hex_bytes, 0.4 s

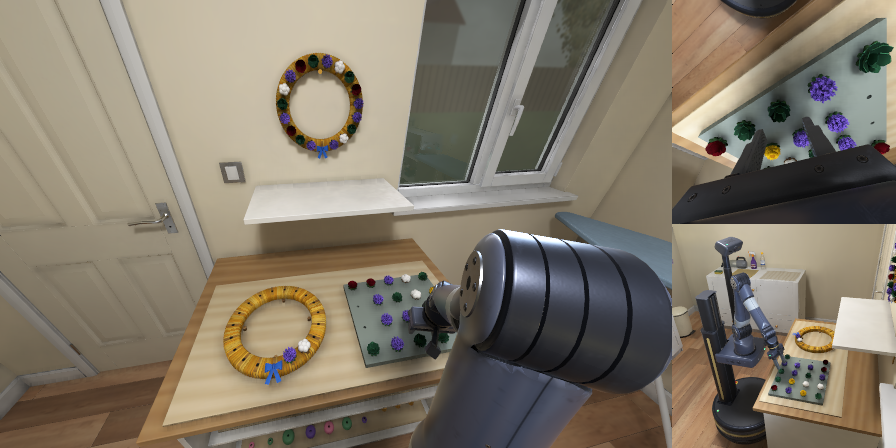R 251 594 409, 3 94 34, -99 -1 10, 54. Base. Head -10 30. Camera 691, 0 50 87, 100 0 0

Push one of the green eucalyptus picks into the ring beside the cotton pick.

8227E185D7F2803800833800800800800800
